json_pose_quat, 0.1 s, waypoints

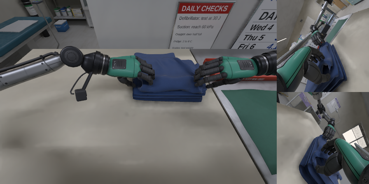R 472 -237 83, 27 47 -84, -15 88 44, 50, tips 15 15 124, 21 79 125, 4 79 125, -12 80 122, -28 82 110. L 477 -10 83, 29 -45 -85, 13 90 -42, 52, tips 15 -13 124, 21 -80 125, 4 -81 125, -13 -81 122, -28 -84 110. Base. Head 0 36. Camera 189 0 374, 65 0 -76, 0 -100 0
{"right": {"position": [0.472, -0.237, 0.083], "rotation": [0.151, -0.043, 0.959, 0.237], "gripper": 0.050, "thumb": [0.015, 0.015, 0.124], "index": [0.021, 0.079, 0.125], "middle": [0.004, 0.079, 0.125], "ring": [-0.012, 0.080, 0.122], "little": [-0.028, 0.082, 0.110]}, "left": {"position": [0.477, -0.010, 0.083], "rotation": [0.160, 0.032, 0.960, -0.226], "gripper": 0.052, "thumb": [0.015, -0.013, 0.124], "index": [0.021, -0.080, 0.125], "middle": [0.004, -0.081, 0.125], "ring": [-0.013, -0.081, 0.122], "little": [-0.028, -0.084, 0.110]}, "base": [0.000, 0.000, 0.000], "head": [0.001, 0.629]}

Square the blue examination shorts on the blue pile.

{"right": {"position": [0.472, -0.241, 0.085], "gripper": 0.058, "thumb": [0.015, 0.008, 0.124], "index": [0.021, 0.086, 0.125], "middle": [0.004, 0.086, 0.125], "ring": [-0.012, 0.087, 0.122], "little": [-0.028, 0.089, 0.110]}, "left": {"position": [0.476, -0.006, 0.085], "gripper": 0.060, "thumb": [0.015, -0.006, 0.124], "index": [0.021, -0.086, 0.125], "middle": [0.004, -0.087, 0.125], "ring": [-0.013, -0.087, 0.122], "little": [-0.027, -0.087, 0.110]}, "base": [0.000, -0.001, 0.000], "head": [-0.014, 0.629]}
